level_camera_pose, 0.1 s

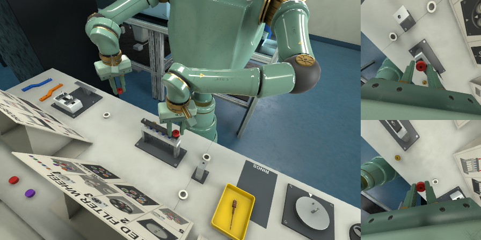R -212 450 574, 0 100 1, -82 1 -57, 21. L 10 491 407, -1 100 0, -98 -1 -21, 31. Base. Camera 642, 4 73 69, 100 -5 0
R447612393500600501418501443021 L502623352499600500402499479031 B500500500

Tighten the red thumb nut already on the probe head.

R447612393500600501418501443000 L502622352500600499415499447031
